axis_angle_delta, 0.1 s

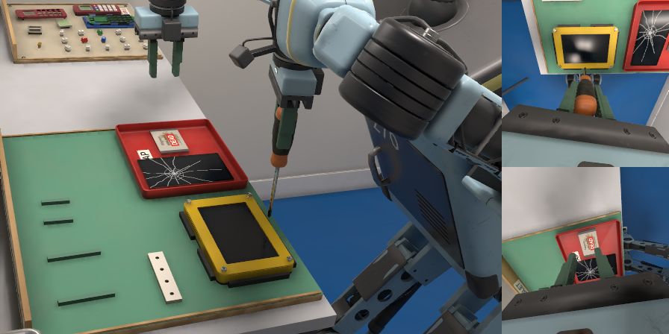R 416 -374 163, -2 -1 -100, -100 -1 2, 34. L 326 -16 211, 0 0 -100, -23 -97 0, 29. Base. Camera 758 813 708, -36 -78 -52, -93 35 13

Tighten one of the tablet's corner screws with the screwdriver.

right position: 0.0 0.0 0.0
left position: 0.0 -4.0 -0.1; rotation: -0.09 -0.12 -0.99 4.6; gripper: 0.0
base: 0.0 0.0 0.0
